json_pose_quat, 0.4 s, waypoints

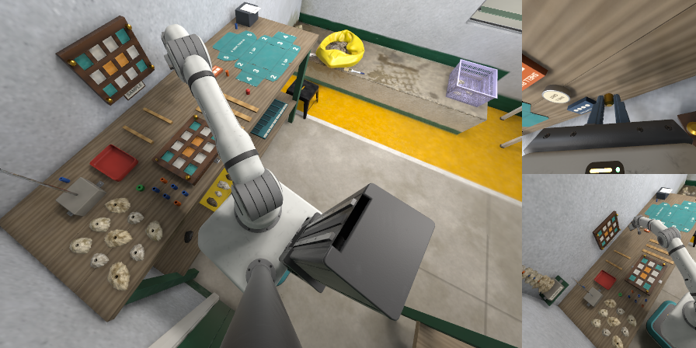R 849 -316 875, 51 -18 -84, 34 94 1, 17. Base. Camera -38 103 1486, 26 -32 -91, -77 -63 0
{"arm": {"position": [0.849, -0.316, 0.875], "rotation": [0.278, 0.169, 0.944, -0.046], "gripper": 0.017}, "base": [0.000, 0.000, 0.000]}

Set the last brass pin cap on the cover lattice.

{"arm": {"position": [0.748, -0.194, 0.921], "rotation": [0.093, 0.244, 0.965, -0.023], "gripper": 0.000}, "base": [0.000, 0.000, 0.001]}
